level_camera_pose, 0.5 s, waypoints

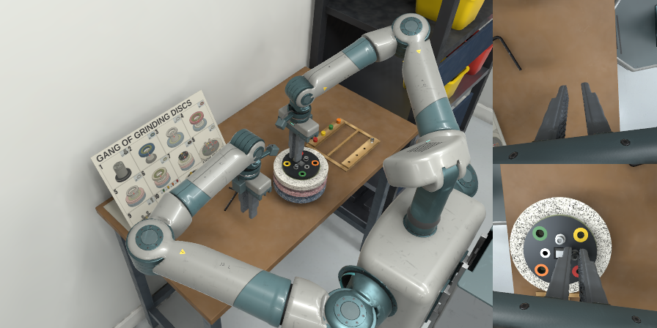R 135 1144 1096, 0 100 0, -64 0 77, 12. L -14 1129 867, 0 100 0, 72 0 -70, 22. Base. Camera 1275, -1 73 68, 100 2 0
R534786524500600500436500577012 L496782467500600500572500430022 B500500500

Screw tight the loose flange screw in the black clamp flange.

R534786524499600500436499577027
